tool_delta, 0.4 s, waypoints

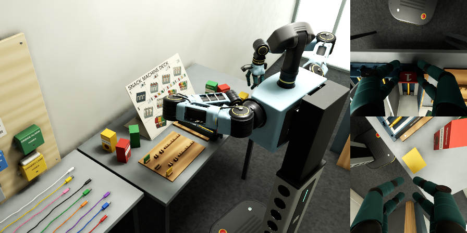R 425 983 1489, 0 100 0, -32 0 95, 16, tips 18 -16 131, 19 16 131, -19 16 131, -19 -16 131. L 235 1095 1241, -12 98 14, -60 4 -80, 33, tips 19 25 131, 19 -24 131, -19 -26 131, -19 25 131. Base. Camera 1948, 0 63 78, 100 -1 0

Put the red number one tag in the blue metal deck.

R500500500499500499501t500499500i500500500m500500500r500499500 L500498501497501500501t500500500i500500500m500518495r500485496 B500500500
